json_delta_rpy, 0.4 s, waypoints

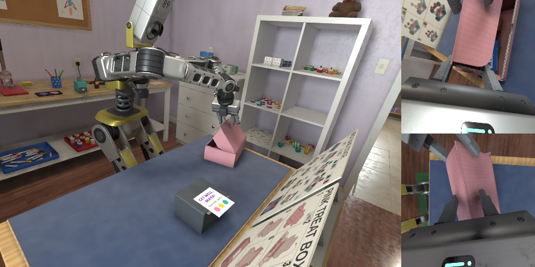R 513 5 162, 4 43 -90, 100 1 5, 45. L 519 101 122, 56 -53 -63, -75 -1 -66, 57. Base. Camera 737 -869 494, -33 85 -41, 91 41 11

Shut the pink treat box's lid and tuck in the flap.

{"right": {"position": {"x": 2.6, "y": -0.4, "z": -6.1}, "rotation": {"roll": 0.0, "pitch": -10.9, "yaw": 0.0}, "grip": 0.27}, "left": {"position": {"x": -0.1, "y": -0.5, "z": 0.4}, "rotation": {"roll": 0.0, "pitch": 0.3, "yaw": 0.1}, "grip": 0.48}}
